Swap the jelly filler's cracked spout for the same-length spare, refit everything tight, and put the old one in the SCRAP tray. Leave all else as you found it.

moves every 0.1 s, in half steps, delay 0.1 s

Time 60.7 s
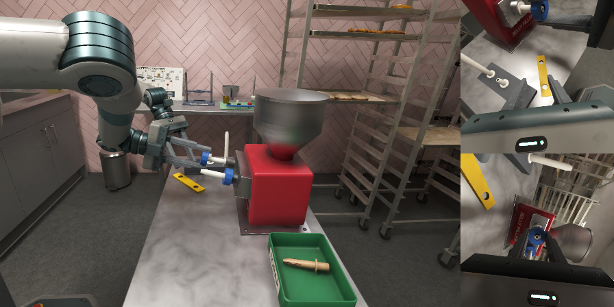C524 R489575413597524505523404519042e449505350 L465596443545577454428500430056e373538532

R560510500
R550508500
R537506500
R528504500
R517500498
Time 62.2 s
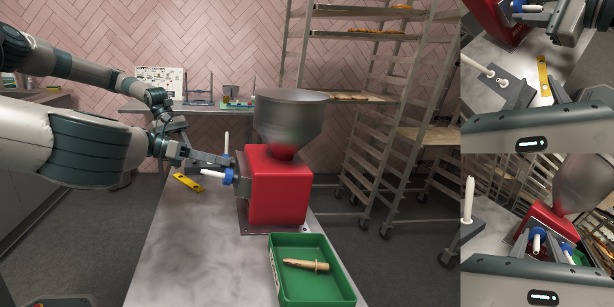C524 R502578414597524506513469406042e450534331 L465596443545577454428500430056e373538532

R500496497648536507500
R500496497648536507500
R500496497648536507500e441610492
R500496497647536505500
R500498497645536507500
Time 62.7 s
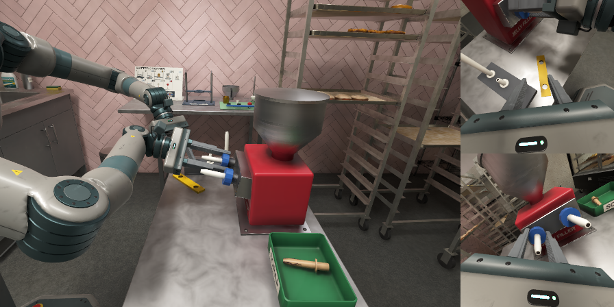C524 R502578414597524506487570429042e440560325 L465596443545577454428500430056e373538532

R498498496645536507500e425594515
R498498496647536505500
R498498496647536505500e419582529
R498498496648536507500
R498498496647536505500e414570543
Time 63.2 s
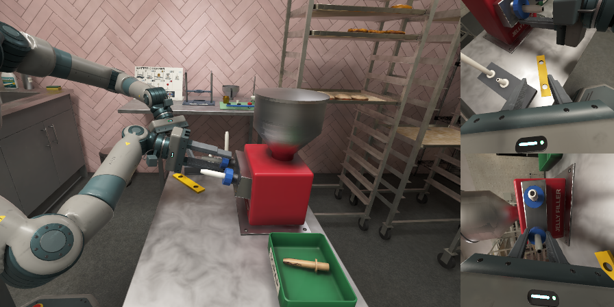C524 R502578414597524506475592531042e423580328 L465596444545577454428500430056e373538532

R498498496647536505500
R498498496645536507500e411554556
R498500496645536507500
R498500496640534507500e431530552
R498500496633532507500e454518537
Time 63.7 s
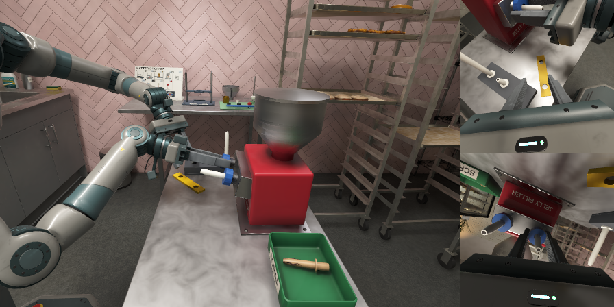C524 R503578414597524506491513599042e404594338 L465596444545577454428500430056e373538532

R498500496600524505500e482506519
R498500496560514503500
hold
hold
hold
